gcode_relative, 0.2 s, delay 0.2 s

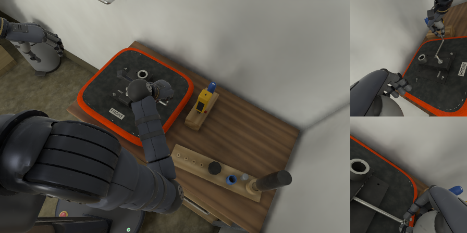R 441 -260 156, -1 0 -100, 88 -47 -1, 1, tips 15 35 124, 16 58 125, 6 44 71, -10 41 63, -21 40 57. L 441 132 300, 6 -9 -99, -54 84 -10, 61, tips 15 -9 125, 21 -85 126, 4 -85 125, -12 -86 122, -27 -88 109. Base. Camera 22 -361 902, 43 3 -90, 19 -98 6

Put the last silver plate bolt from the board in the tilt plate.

T1 G91 G1 X43.0 Y8.7 Z-12.0 A-0.1 B-0.2 C4.3 S0.2
